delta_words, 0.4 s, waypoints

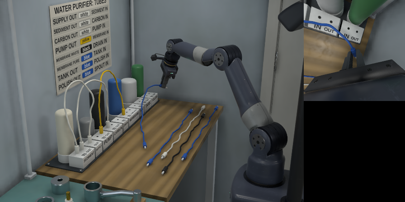R 55 616 1964, -24 93 27, -22 -32 92, 14. Base. Camera 1526, 0 34 94, 100 0 0

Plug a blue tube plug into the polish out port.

R left 47 down 8 away 22 tipnear 10 cw 19 tipleft 25 close 13 B500500500
